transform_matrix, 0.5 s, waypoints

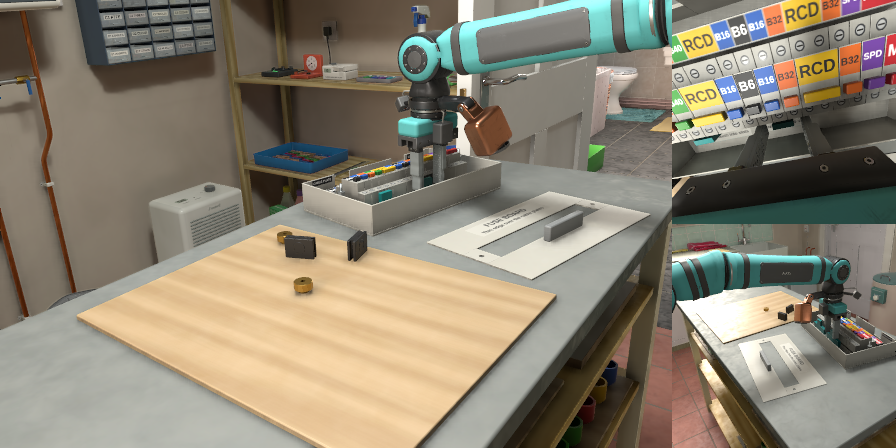R 858 61 47, 0 0 -100, -13 -99 0, 46. Base. Camera 235 954 377, 65 -67 -35, -73 -68 -6
matrix: 0.991 -0.130 -0.001 0.858 -0.130 -0.991 0.001 0.061 -0.001 -0.001 -1.000 0.047; gripper: 0.046
base: 0.000 0.000 0.000

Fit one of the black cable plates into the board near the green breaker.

matrix: 0.943 -0.334 0.005 0.848 -0.334 -0.943 -0.002 0.110 0.005 0.000 -1.000 0.109
